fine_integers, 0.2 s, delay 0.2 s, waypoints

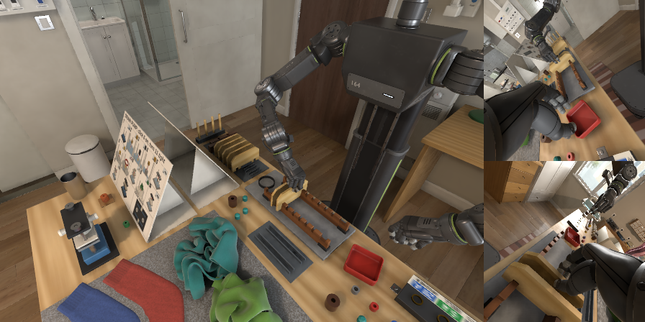R 406 -16 98, 4 4 -100, -6 100 4, 6, tips 13 28 105, 20 47 106, 4 46 106, -9 36 47, -18 34 46. L 375 329 160, 1 0 -100, -21 98 0, 24, tips 13 -21 104, 20 -58 106, 5 -57 105, -8 -34 55, -18 -32 50. Base. Camera 907 366 734, -45 -62 -65, -80 60 -2
40600,-1633,9780,-909,31009,609,614,1264,2770,10474,2025,4682,10563,373,4607,10556,-858,3629,4733,-1782,3355,4600,37517,32927,16014,-3266,31151,50,2414,1266,-2088,10394,1956,-5781,10552,541,-5744,10510,-805,-3382,5509,-1764,-3236,5008,0,0,0

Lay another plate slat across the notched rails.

40504,-4155,11669,-909,31103,564,1765,1262,2408,10472,2019,5414,10565,421,5384,10550,-858,3482,4970,-1805,3373,4692,37539,32940,16006,-3321,31168,-4,2449,1265,-2070,10395,1954,-5777,10553,539,-5730,10506,-807,-3387,5509,-1745,-3229,5012,-12,-8,1
